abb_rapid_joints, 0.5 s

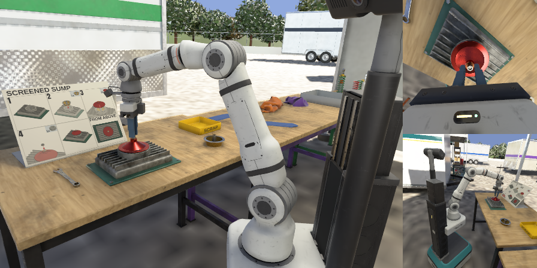R joints 29 20 85 0 75 -28, 532 -265 128, 0 0 -100, -2 -100 0, 21. Torso joints 302. Base. Camera 213 685 461, 7 -94 -32, -100 -8 3
MoveAbsJ [29.2,20.3,85.1,-0.1,74.5,-27.9], vmax, fine, tool0;
g_MoveTo 21.1;
Set_torso [301.6];
Set_base [0.0,0.0,0.0];

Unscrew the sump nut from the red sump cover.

MoveAbsJ [29.2,20.3,85.2,-0.1,74.4,-27.2], vmax, fine, tool0;
g_MoveTo 0.1;
